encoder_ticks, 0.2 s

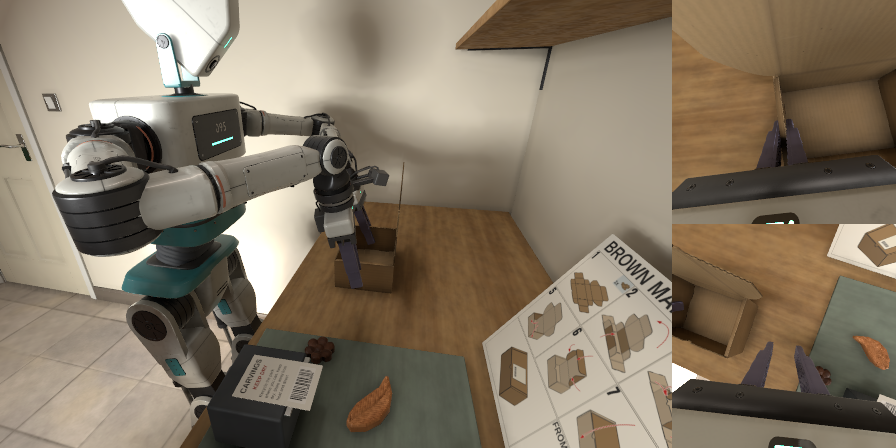R joints 87 48 -85 104 -94 79 46, 499 -174 129, 18 17 -97, 19 -97 -14, 40. L joints 81 42 -97 111 57 -74 -105, 500 162 41, 38 0 -93, -1 -100 0, 9. Torso joints 390. Base. Camera 575 -732 493, -18 89 -41, 98 20 -1
3037,2591,1075,3233,973,2943,2576,40,2967,2527,944,3315,2698,1210,851,9,390,0,0,2048

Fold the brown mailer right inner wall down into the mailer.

3037,2592,1075,3233,974,2942,2575,40,2968,2527,945,3314,2700,1209,850,7,390,43,-1,2023
